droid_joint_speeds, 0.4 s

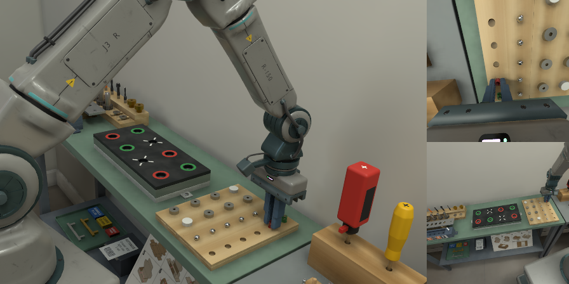R joints 13 41 -7 105 9 35 -12, 538 -164 34, 0 0 -100, 23 97 0, 11. Torso joints 530. Base. Camera -146 -526 552, 72 56 -42, 63 -77 6

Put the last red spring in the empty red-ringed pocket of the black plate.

[-0.05, -0.09, -0.02, 0.01, -0.01, 0.08, 0.05, 0.94, 0.000, 0.000, 0.000, 0.000]
